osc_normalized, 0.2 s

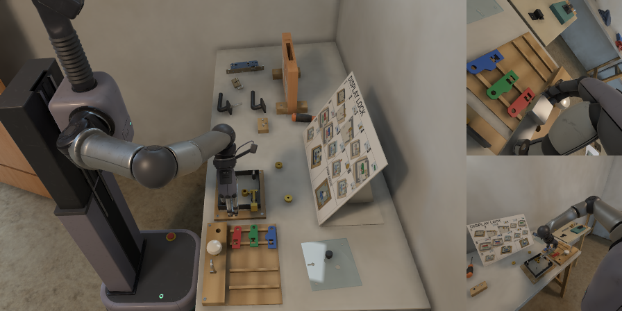R 434 -170 904, 1 4 -100, 1 -100 -4, 61, tips 13 4 105, 20 77 105, 5 78 105, -9 36 47. Base. Camera 525 -853 1778, -8 71 -70, 100 2 -9

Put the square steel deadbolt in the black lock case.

[-0.018, 0.164, -0.088, 0.000, 0.000, 0.000, -0.15, 0.000, 0.000, 0.000, 0.000, 0.000, 0.000, 0.000, 0.000, 0.000, 0.000, 0.000, 0.000, 0.000, 0.000, 0.000]
